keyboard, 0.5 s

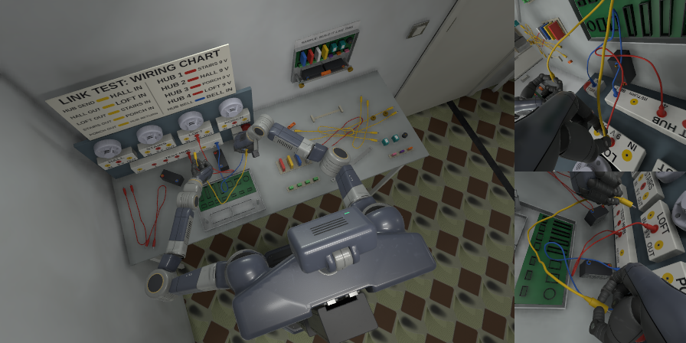R -84 1301 589, 18 98 -3, -98 18 10, 0, tips 18 35 106, 19 55 109, 7 45 63, -10 42 56, -22 41 51. L -292 1255 528, -43 21 88, -81 -52 -27, 0, tips 16 -37 124, 17 -54 126, 6 -45 63, -10 -42 57, -22 -41 52. Base. Camera 1474, -3 93 36, 100 3 0

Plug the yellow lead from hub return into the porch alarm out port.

R> a1 f8 x1 L> a14 f68 w10 i1 q7 l15
